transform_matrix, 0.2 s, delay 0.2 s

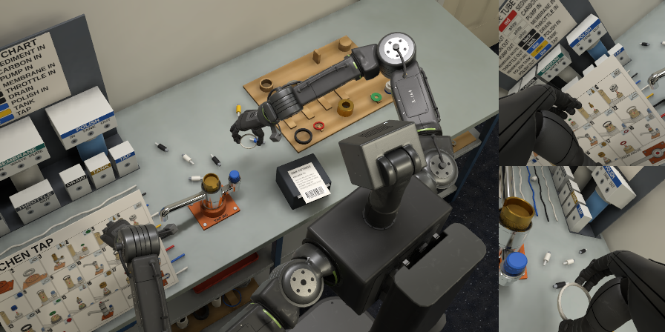R 520 -43 163, -1 -1 -100, 82 57 -1, 43, tips 13 10 104, 20 65 105, 6 66 105, -8 35 48, -18 34 43. L 394 410 301, 0 0 -100, -100 0 0, 81, tips 13 10 103, 18 -89 104, 3 -90 105, -11 -90 102, -24 -88 86. Base. Camera -263 628 1597, 42 -36 -83, -65 -76 1
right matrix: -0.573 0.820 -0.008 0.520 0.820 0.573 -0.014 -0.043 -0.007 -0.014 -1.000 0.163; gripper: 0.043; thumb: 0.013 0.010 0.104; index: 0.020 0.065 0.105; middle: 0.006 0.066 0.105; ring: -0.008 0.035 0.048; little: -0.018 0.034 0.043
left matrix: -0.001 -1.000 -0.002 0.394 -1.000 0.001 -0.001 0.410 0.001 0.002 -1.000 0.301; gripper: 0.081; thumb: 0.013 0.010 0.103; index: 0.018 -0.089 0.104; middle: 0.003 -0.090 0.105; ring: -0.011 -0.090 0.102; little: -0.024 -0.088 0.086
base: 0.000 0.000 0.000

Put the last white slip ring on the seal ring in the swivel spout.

right matrix: -0.271 0.963 0.002 0.497 0.962 0.271 -0.004 0.088 -0.004 0.000 -1.000 0.183; gripper: 0.029; thumb: 0.013 0.019 0.104; index: 0.020 0.061 0.105; middle: 0.005 0.062 0.104
left matrix: -0.001 -1.000 -0.002 0.394 -1.000 0.001 -0.003 0.411 0.003 0.002 -1.000 0.301
